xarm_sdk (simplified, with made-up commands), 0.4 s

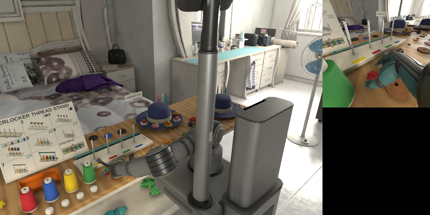R 459 267 23, 63 34 -70, 49 -87 0, 35, tips 13 6 105, 13 71 106, 5 37 62. Base. Camera -485 652 784, 72 -56 -40, -62 -78 -2
arm.set_servo_cartesian([458.7, 266.8, 23.4, 179.8, -45.6, 29.2])
arm.set_gripper_position(366)
arm.move_thumb(12.7, 6.3, 104.8)
arm.move_index(12.9, 70.7, 105.7)
arm.move_middle(5.1, 36.6, 62.3)
base.move(0.0, 0.0, 0.0)

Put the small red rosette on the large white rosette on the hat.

arm.set_servo_cartesian([459.9, 267.4, 39.2, 179.9, -29.6, 29.0])
arm.set_gripper_position(348)
arm.move_thumb(12.8, 7.9, 104.8)
arm.move_index(12.9, 70.2, 105.7)
arm.move_middle(5.1, 36.6, 62.4)
